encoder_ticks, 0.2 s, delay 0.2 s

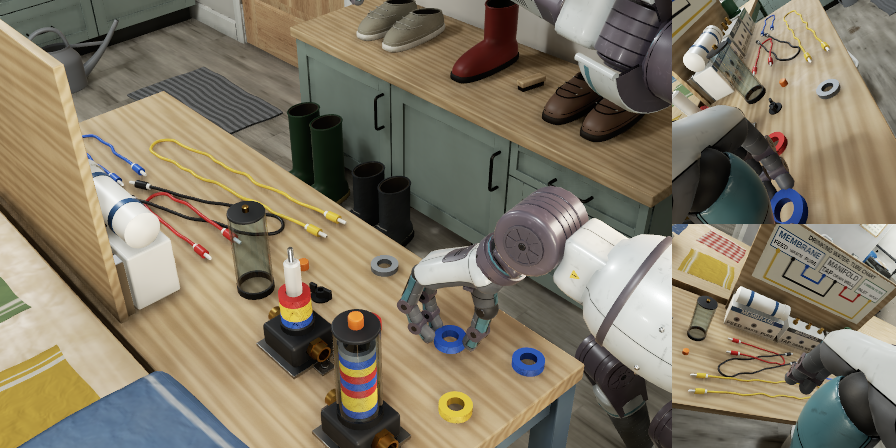R joints 148 87 -60 132 -83 107 -127, 450 -401 344, 0 0 -100, 99 -16 0, 119, tips 21 -14 152, 30 130 154, 6 130 155. L joints 109 52 -68 122 82 -67 8, 643 75 55, 1 0 -100, -51 86 0, 35, tips 21 -29 153, 30 -85 155, 6 -84 155. Torso joints 321. Camera 1127 786 859, -34 -74 -59, -89 45 -5
3734,3033,1366,3546,1102,3270,598,119,21,-14,152,30,130,154,6,130,155,3290,2639,1277,3434,2977,1286,2143,35,21,-29,153,30,-85,155,6,-84,155,321

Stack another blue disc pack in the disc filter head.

3733,3034,1365,3547,1101,3268,598,119,21,-14,152,30,130,154,6,130,155,3374,2549,1293,3328,3031,1224,2136,21,22,-39,151,29,-79,153,6,-80,154,321
